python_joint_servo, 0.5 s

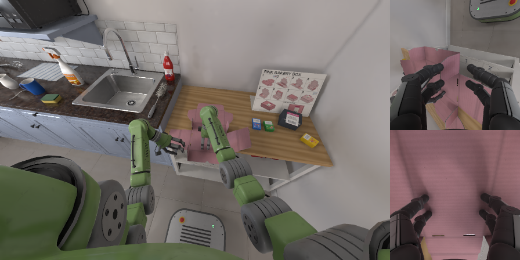R joints -24 27 26 45 41 -120 -119, 572 24 817, 0 1 -100, -100 -7 0, 99, tips 19 -58 147, 18 57 146, -18 58 147, -18 -57 146. L joints 21 -20 56 69 102 -146 -35, 447 165 876, 6 -66 -74, -2 75 -67, 44, tips 19 30 146, 18 -30 147, -18 -30 147, -18 30 146. Torso joints 701. Base. Camera 104 14 1540, 60 10 -80, 17 -99 0
right.servo_j([-0.419, 0.468, 0.455, 0.779, 0.724, -2.100, -2.070])
right.gripper.move(0.099)
right.move_thumb(0.019, -0.058, 0.147)
right.move_index(0.018, 0.057, 0.146)
right.move_middle(-0.018, 0.058, 0.147)
right.move_ring(-0.018, -0.057, 0.146)
left.servo_j([0.364, -0.345, 0.982, 1.207, 1.789, -2.550, -0.609])
left.gripper.move(0.044)
left.move_thumb(0.019, 0.030, 0.146)
left.move_index(0.018, -0.030, 0.147)
left.move_middle(-0.018, -0.030, 0.147)
left.move_ring(-0.018, 0.030, 0.146)
torso.move(0.701)
base.move(0.000, 0.000, 0.000)

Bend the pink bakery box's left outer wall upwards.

right.servo_j([-0.421, 0.464, 0.440, 0.778, 0.709, -2.079, -2.079])
right.gripper.move(0.096)
right.move_thumb(0.019, -0.057, 0.147)
right.move_index(0.018, 0.054, 0.148)
right.move_middle(-0.018, 0.061, 0.146)
right.move_ring(-0.018, -0.055, 0.148)
left.servo_j([0.504, -0.273, 0.567, 1.352, 1.495, -2.108, -1.320])
left.gripper.move(0.045)
